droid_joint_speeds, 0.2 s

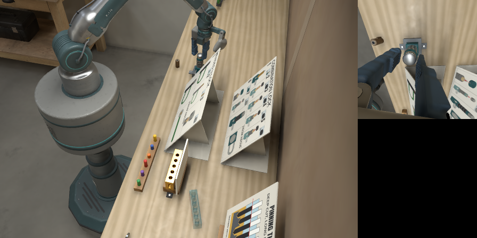R joints 10 46 94 0 39 151, 616 -106 129, 0 0 -100, 32 -95 0, 38. Torso joints 304. Base. Camera -266 -1049 1200, 39 51 -77, 78 -62 -1

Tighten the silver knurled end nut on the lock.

[0.00, 0.00, 0.00, 0.00, 0.00, 0.00, 0.58, 0.000, 0.000, 0.000, 0.00]
